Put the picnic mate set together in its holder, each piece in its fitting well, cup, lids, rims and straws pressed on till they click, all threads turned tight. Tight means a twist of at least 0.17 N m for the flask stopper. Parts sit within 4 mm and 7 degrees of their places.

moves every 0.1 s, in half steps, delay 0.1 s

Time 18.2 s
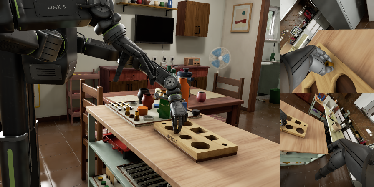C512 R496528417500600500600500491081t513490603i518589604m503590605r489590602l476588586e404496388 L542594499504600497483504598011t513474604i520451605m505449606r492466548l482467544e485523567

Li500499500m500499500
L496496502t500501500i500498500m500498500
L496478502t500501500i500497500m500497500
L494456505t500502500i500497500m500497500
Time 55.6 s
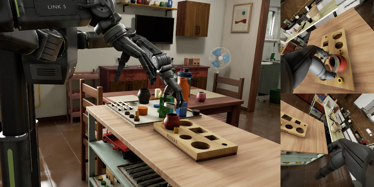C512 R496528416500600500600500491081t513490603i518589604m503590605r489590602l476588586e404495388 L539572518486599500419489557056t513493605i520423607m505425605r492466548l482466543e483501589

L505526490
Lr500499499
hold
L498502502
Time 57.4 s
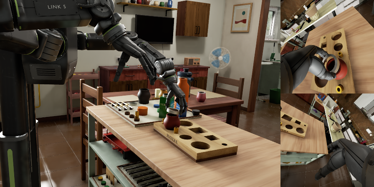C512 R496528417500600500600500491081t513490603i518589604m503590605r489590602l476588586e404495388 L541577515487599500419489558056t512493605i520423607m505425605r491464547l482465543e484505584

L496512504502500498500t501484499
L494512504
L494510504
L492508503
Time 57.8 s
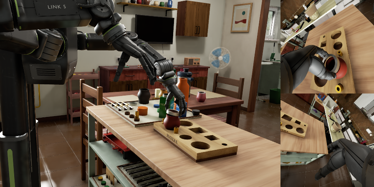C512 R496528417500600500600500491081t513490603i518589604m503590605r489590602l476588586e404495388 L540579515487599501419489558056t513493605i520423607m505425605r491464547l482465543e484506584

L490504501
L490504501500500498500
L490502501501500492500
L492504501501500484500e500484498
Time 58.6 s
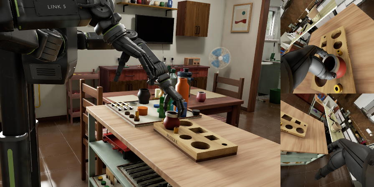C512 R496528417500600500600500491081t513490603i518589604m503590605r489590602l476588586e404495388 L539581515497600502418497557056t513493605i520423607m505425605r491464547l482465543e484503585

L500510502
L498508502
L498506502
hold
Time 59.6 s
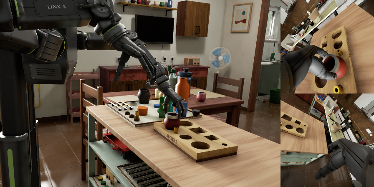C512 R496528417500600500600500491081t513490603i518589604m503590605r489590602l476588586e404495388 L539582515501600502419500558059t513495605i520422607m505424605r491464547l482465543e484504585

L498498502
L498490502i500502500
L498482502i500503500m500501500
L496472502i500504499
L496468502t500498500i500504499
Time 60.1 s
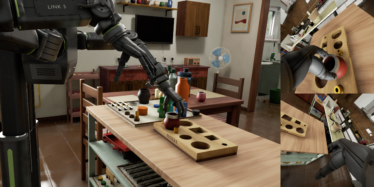C512 R496528417500600500600500491081t513490603i518589604m503590605r489590602l476588586e404495388 L539581515501600502419500558059t513495605i520423607m505424605r491464547l482465543e484504585

L496474502e498480500
Li500504500
L498492502t500497500
hold
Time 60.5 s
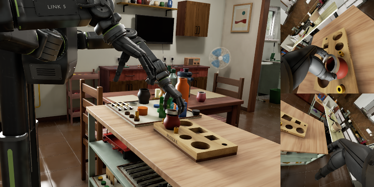C512 R496528417500600500600500491081t513490603i518589604m503590605r489590602l476588586e404495388 L539577515501600502419500559058t513496605i520425606m505424605r491464547l482465543e484501586

Lt500496500i499504501
hold
Lt500501500i500499500m500503500r500502509l501502507
Li500496499m500505500
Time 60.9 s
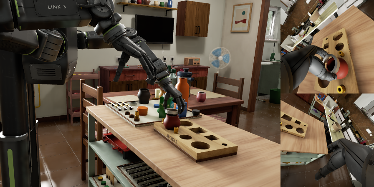C512 R496528417500600500600500491081t513490603i518589604m503590605r489590602l476588586e404495388 L539577515501600502419500559058t513495605i520425606m505424605r491464547l482465543e484501586

L498500500i500495499
L500500500498500502500t500496500i500498500m500501500r500500502
Lt500487500i500504501m500503500r500500498l500500499
L500500500t501480499i500508501m500506499l500500498
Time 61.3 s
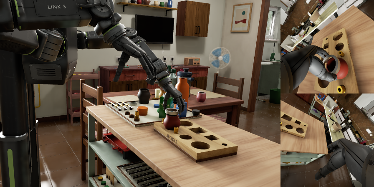C512 R496528417500600500600500491081t513490603i518589604m503590605r489590602l476588586e404495388 L539577515501600502419500559061t513498605i520421606m505427606r491466555l482467549e484501586

L498500500498500502500i499508500m500509498
L498504500t500483498i499507500m500511498r500500498l501500498
L498508500i499507500m500512498r500500498l501500498
L498512502r500500498
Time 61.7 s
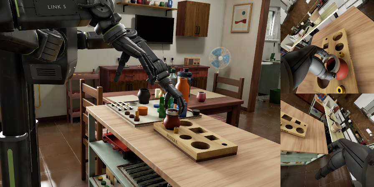C512 R496528417500600500600500491081t513490603i518589604m503590605r489590602l476588586e404495388 L540578514500600501419500559055t513493605i520424606m505426605r492466553l482467548e484501586

L496514502r500500498l500500498
L496516502
L496516502r500500498l500500498
L498516502
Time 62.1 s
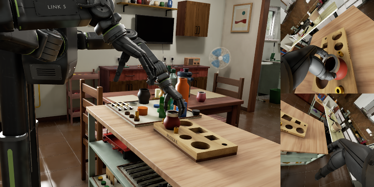C512 R496528417500600500600500491081t513490603i518589604m503590605r489590602l476588586e404495388 L539580514500600500419499558055t513493605i520425606m505426605r492467551l482467545e484503585

L498518502
L498520502r500499498l500499499
L500522504
L500522504
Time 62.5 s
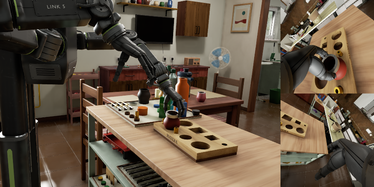C512 R496528417500600500600500491081t513490603i518589604m503590605r489590602l476588586e404495388 L539581514500600500419499558055t512493604i520425606m505426605r492467549l482467544e484504585

hold
hold
hold
hold
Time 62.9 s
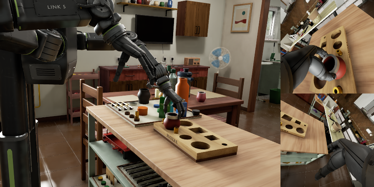C512 R496528417500600500600500491081t513490603i518589604m503590605r489590602l476588586e405495388 L540583514500600500419500558055t512494604i520426606m505427605r492466548l482466543e484505585

hold
L496500502t501491500i500502500m500505500
L496492502t500501500i500501500m500501500
L498474504500500500500i500499500m500499500
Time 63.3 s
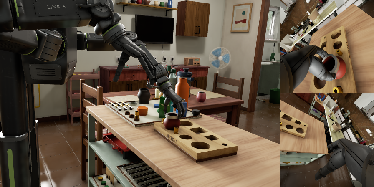C512 R496528417500600500600500491081t513490603i518589604m503590605r489590602l476588586e404495388 L540583514500600500419500558056t512494604i520425606m505427605r492466548l482466543e484505585

L497454514500498500500t500502500i500498500m500499500e493466515
L498438546500490500500t500501500i500497500m500498500e485456539
L499434584500480500500t500502500i500497500m500497500e475450562
L500442618500472500500t500504500m500497500r500500502l500500501e465456581
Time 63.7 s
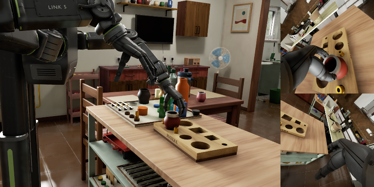C512 R496529416500600500600500491081t513490603i518589604m503590605r489590602l476588586e404495388 L540578516500600500418500558060t512497604i520423606m505425605r492466548l482466543e483502587

L503452641500466500500t500503500r500502502l501502502e456464593
L504458651500464500500i500501499r500500505l500501504e450470594
L503462657500462500500r500500503e446476592
L501464659500462500500t501500500l500500503e443478588
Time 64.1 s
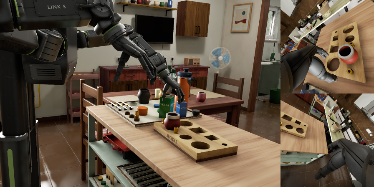C512 R496528417500600500600500491081t513490603i518589604m503590605r489590602l476588586e404495388 L540570535500600500410500544065t512500604i520422606m505422605r492467550l482468545e478496600

L501466659500462500500i500499500r500500502e441484582
L501468659500462500500e440486575
L503470659500462502500l500500502e438502573
L503470659500462500500r500500502e438510569
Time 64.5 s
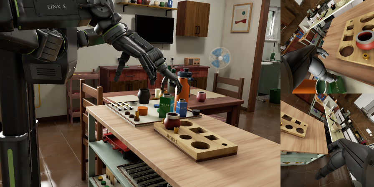C512 R496528417500600501600500491081t513490603i518589604m503590605r489590602l476588586e404495388 L541565559500600500403501525065t513500604i520422605m505422605r492467553l482468548e468492614

L503472661500462500500
L503472661500462500500
L503474661502462500500
L503474661502460500500
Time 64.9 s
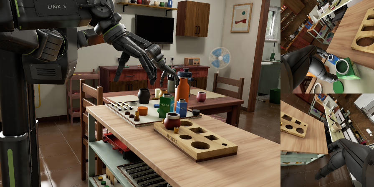C512 R496528417500600500600500491081t513490603i518589604m503590605r489590602l476588586e404495388 L542560583500600499400500506065t513500604i520422605m505422605r492467555l482468550e459494625

L501476659502460500500e459504531
L501478659500460500500e464502525
L503480659500462500500e474502518
L503482659500462500500
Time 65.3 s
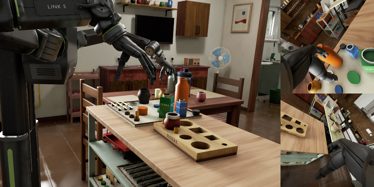C512 R496528417500600500600500491081t513490603i518589604m503590605r489590602l476588586e404495388 L543557607500600500401500485065t513500604i520422605m505422605r492467555l482468550e451495630

L503484661502462500500
L503490661502460500500
L503496661502460500500
L503512657502460500500e523520490
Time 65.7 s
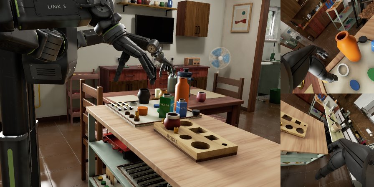C512 R496528417500600500600500491081t513490603i518589604m503590605r489590602l476588586e404495388 L544555631500600499406500465065t513500604i520422605m505422605r492467555l482468550e449496632

L502530651502464500500e533530485
L502562625502470498500e540542481
L502588594502478498500e540554477
L499600556502486498500e536558481
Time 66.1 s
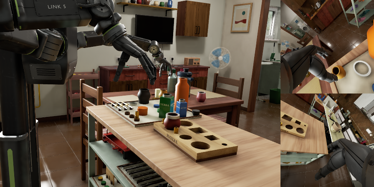C512 R496528417500600500600500491081t513490603i518589604m503590605r489590602l476588586e404495388 L545558654499600499415499448065t513500604i520422605m505422605r492467555l482468550e452500631

L500594528e530550480
L499568510
L498542502
L498520500
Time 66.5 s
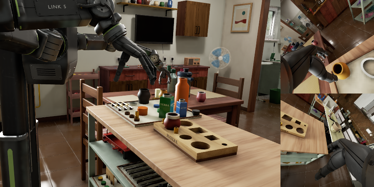C512 R496528417500600500600500491081t513490603i518589604m503590605r489590602l476588586e404495388 L546573661500600499418500443065t513500604i520422605m505422605r492467555l482468550e457508628

hold
hold
hold
hold
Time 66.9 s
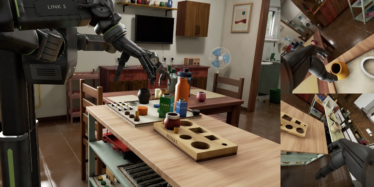C512 R496528417500600500600500491081t513490603i518589604m503590605r489590602l476588586e404495388 L546575662500600500418500443065t513500604i520422605m505422605r492467555l482468550e457509628

hold
hold
L496498498
L496498496
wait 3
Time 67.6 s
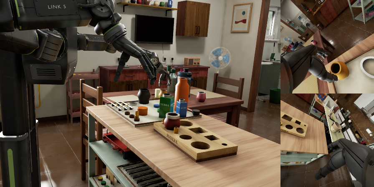C512 R496528417500600500600500491081t513490603i518589604m503590605r489590602l476588586e404495388 L546575661500600500418500443065t513500604i520422605m505422605r492467555l482468550e457509628

hold
L496518500500498500500t500494500i500506500m500505500
L494536500
L492550499t500494500m500505500
L494552498t500494500i500505500m500505500
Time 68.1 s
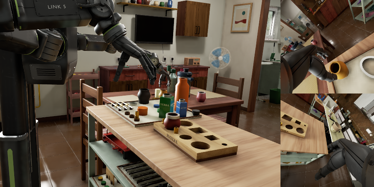C512 R496528417500600500600500491081t513490603i518589604m503590605r489590602l476588586e404495388 L545578661500600500418500442056t513495604i520427605m505426605r492467555l482468550e458511627

L496544498t500494500i500505500m500505500
L496532498t500495500i500505500m500505500
Lt500495500i500505500m500505500
Lt500496500i500505500m500504500
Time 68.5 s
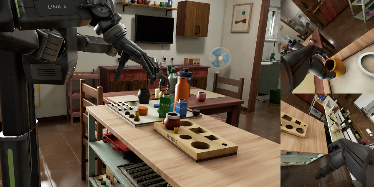C512 R496528417500600500600500491081t513490603i518589604m503590605r489590602l476588586e404495388 L545585661500600500418500442045t513489604i520432605m505432605r492467555l482468550e458514626

L498502500500502500500t500496500i500505500m500505500
Lt500501500i501500500m500504500
Lt500497500i500501500m500501500
L498500500500502500500t500488498i499505499m500503499r500499498l500499499
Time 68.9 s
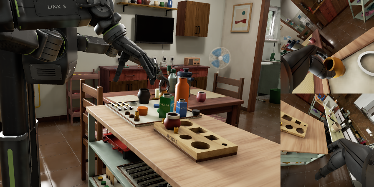C512 R496528417500600500600500491081t513490603i518589604m503590605r489590602l476588586e404495388 L545585661500600500418500443040t513488604i520435605m505435605r492467555l482468550e459515626

Lt501480497i499509499m500506499r500500497l501500498
L498498500500502500500t501480496i499509498m500508498
L498498500500502500500t501483497i499509499r500500498l501500498
L498496500i499510499r500500498l501500498
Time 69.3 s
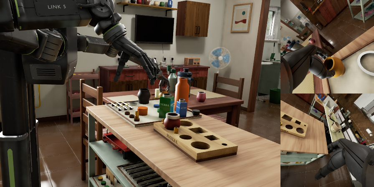C512 R496528417500600500600500491081t513490603i518589604m503590605r489590602l476588586e404495388 L545585661500600500418500443037t513485604i520435605m505435605r492466553l482467548e459515626

L496478500m500509498r500500498
L496454498t501483497r500500498l500500498
L494416496500502500500
L493388487t501482496i499510498r500500498l500500498e468436522
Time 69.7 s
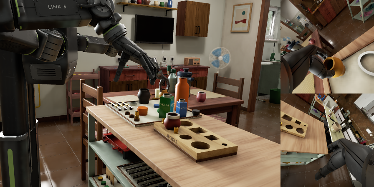C512 R496528417500600500600500491081t513490603i518589604m503590605r489590602l476588586e404495388 L545583661500600500417500444037t513486604i520436606m505436605r492466551l483467546e458514627

L485372465500506500500t502480496r500500498e453428530
L477370440500510500500l500499498e441436535
L467386411500516500500i499510498r499499499e433446537
L461404387500522500500e435458533
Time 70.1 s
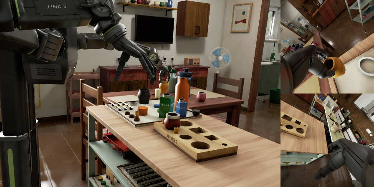C512 R496528417500600500600500491081t513490603i518589604m503590605r489590602l476588586e404495388 L544566657500600500416500446037t513486604i520436605m505436605r492466549l482467544e452504631

L458426368500526500500e444466526
L458444354500528500500e454474518
L460458348498528500500r500499499l500499499
L462468344498528500500
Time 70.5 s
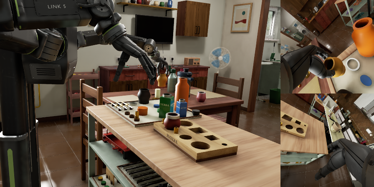C512 R496528417500600500600500491081t513490603i518589604m503590605r489590602l476588586e404495388 L538553639500600501410501456037t513486604i520436605m505436605r491466548l482466543e442498636

L467476343498530502500
L471480341498530502500e513482491
L475484337498530502500e525478484
L479486338498530500500e538478477
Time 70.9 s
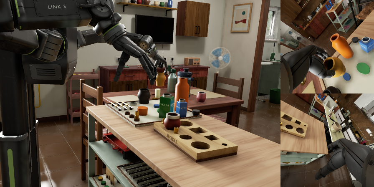C512 R496528417500600500600500491081t513490603i518589604m503590605r489590602l476588586e404495388 L533549616500600500405501470037t513486604i520436605m505436605r492465547l482465543e440496637

L483490336500530500500e549476470
L487492336500530500500e557476462
L491494337500530502500e566474453
L495494339498530502500e571474445
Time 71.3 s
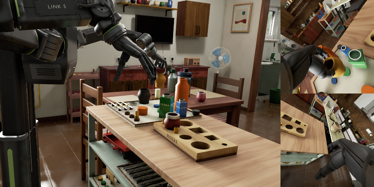C512 R496528417500600500600500491081t513490603i518589604m503590605r489590602l476588586e404495388 L531547592501600501401501485037t513486604i520436605m505436605r492465547l482465543e446492633

L501496340498530502500e577478436
L505498340498530500500e580482428
L509500340498530500500e583484416
L513500341498530500500e581488410
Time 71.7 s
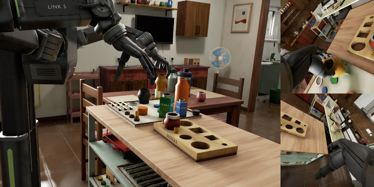C512 R496528417500600500600500491081t513490603i518589604m503590605r489590602l476588586e404495388 L531547564500600501400500502037t513486604i520436605m505436605r492465547l482465543e461488620

L519502341498530500500e578492404
L523504343498530500500e577500396
L527508344498530500500e571506391
L530508346498530498500e565512387
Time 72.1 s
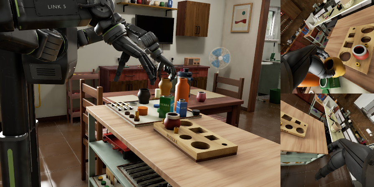C512 R496528417500600500600500491081t513490603i518589604m503590605r489590602l476588586e404495388 L534547543499600500401499516037t513486604i520436605m505436605r492465547l482465543e470487609

L536512346498530498500e562522379
L540514349498530498500e554528376
L544522349498528498500e549538367
L546528353498528498500e541548365
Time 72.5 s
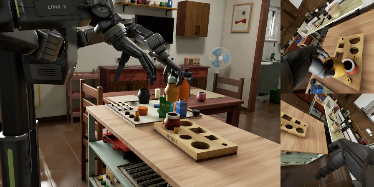C512 R496528417500600500600500491081t513490603i518589604m503590605r489590602l476588586e404495388 L540549516499600500406499533037t513486604i520436605m505436605r492465547l482465543e482490586

L547544359498526498500e533562360
L546562371498524498500e525586366
L540586399498520498500e515610389
L530604430498514498500e505624416
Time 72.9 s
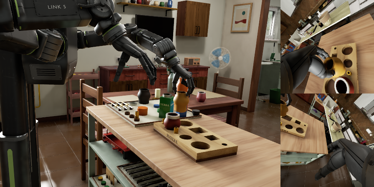C512 R496528416500600500600500491081t513490603i518589604m503590605r489590602l476588586e404495388 L546555497499600500410499544037t513486604i520436605m505436605r492465547l482465543e485497571

L517606463e498618446
L507594487e495602467
L502566500e493570485
L498540504500500498500e495550492
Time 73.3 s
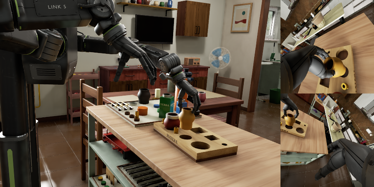C512 R496528417500600500600500491081t513490603i518589604m503590605r489590602l476588586e404495388 L550571487499600500413499550037t513486604i520436605m505436605r492465547l482465543e486517560

L498520504e496524496
Le498516494
hold
hold
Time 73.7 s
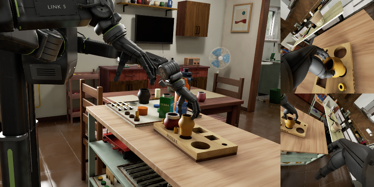C512 R496528417500600500600500491081t513490603i518589604m503590605r489590602l476588586e404495388 L550575488500600500413500550037t513486604i520436605m505436605r492465547l482465543e485520560

hold
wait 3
L498498506
hold
hold
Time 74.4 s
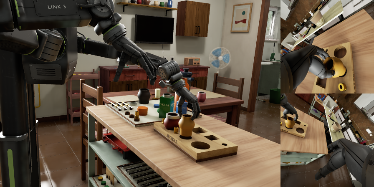C512 R496528417500600500600500491081t513490603i518589604m503590605r489590602l476588586e404495388 L550575488500600500413500550037t513486604i520436605m505436605r492465547l482465543e485520560

hold
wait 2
L498502504
L498506504
L498510504e496518496
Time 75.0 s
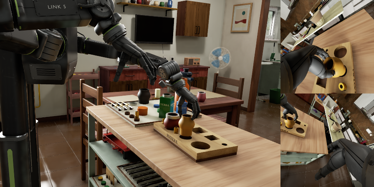C512 R496528417500600500600500491081t513490603i518589604m503590605r489590602l476588586e404495388 L550575488500600500413500550037t513486604i520436605m505436605r492465547l482465543e485520560

L498510504e496522496
L498510504
L498508502
L498508502
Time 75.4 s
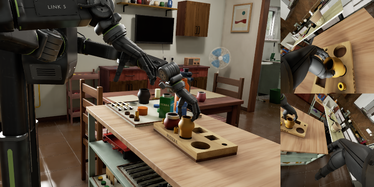C512 R496528417500600500600500491081t513490603i518589604m503590605r489590602l476588586e404495388 L550577489500600500413500550037t513486604i520436605m505436605r492465547l482465543e485523560

L498508502
L498510502
L498510502
L496510502
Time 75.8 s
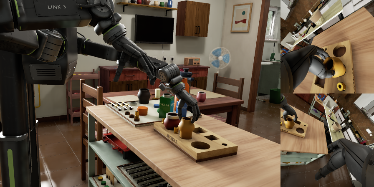C512 R496528417500600500600500491081t513490603i518589604m503590605r489590602l476588586e404495388 L551579488500600500413500550037t513486604i520436605m505436605r492465547l482465543e484524560

L496512502
L496512502
L498514504
L498514504
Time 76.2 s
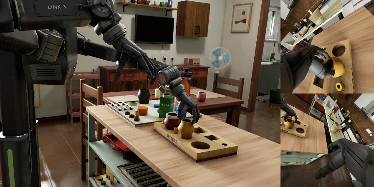C512 R496528417500600500600500491081t513490603i518589604m503590605r489590602l476588586e404495388 L550581488500600500413500550037t513486604i520436605m505436605r492465547l482465543e484525559

L498514504
L498512502
L498510502
L498510502
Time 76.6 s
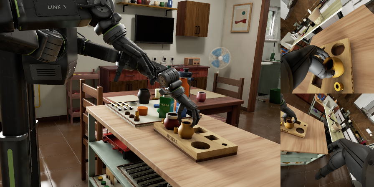C512 R496528417500600500600500491081t513490603i518589604m503590605r489590602l476588586e404495388 L550583489500600500413500550037t513486604i520436605m505436605r492465547l482465543e484527559

L496508502
L496506502
L496504502
hold
